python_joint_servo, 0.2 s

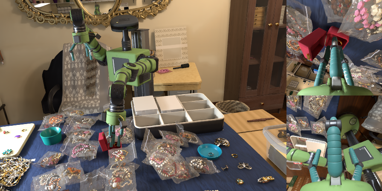R joints 135 -12 -103 32 -47 115 -132, 457 43 343, 0 0 -100, 0 -100 0, 102. L joints 99 7 108 30 77 74 52, 668 425 51, 27 2 -96, -96 1 -27, 25. Torso joints 517. Camera 1262 1072 623, -73 -57 -38, -60 80 -6
right.servo_j([2.352, -0.206, -1.797, 0.551, -0.819, 2.016, -2.298])
right.gripper.move(0.102)
left.servo_j([1.722, 0.129, 1.889, 0.524, 1.351, 1.299, 0.915])
left.gripper.move(0.025)
torso.move(0.517)

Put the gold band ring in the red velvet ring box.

right.servo_j([2.352, -0.207, -1.797, 0.550, -0.819, 2.016, -2.298])
left.servo_j([1.707, 0.137, 1.892, 0.506, 1.354, 1.289, 0.922])
left.gripper.move(0.023)
